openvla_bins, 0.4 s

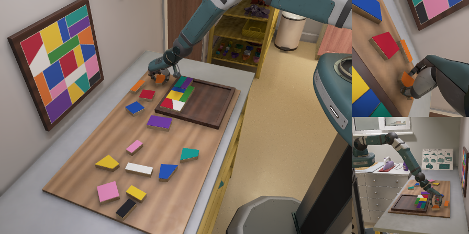R -69 -165 1255, 9 48 87, -97 -17 19, 21, tips 16 21 124, 15 70 125, 6 45 64. Base. Camera 746, 0 -75 -66

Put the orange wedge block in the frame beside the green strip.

170 114 101 118 140 143 18 128 128 128 128 128 128 128 128 128 128 128 128
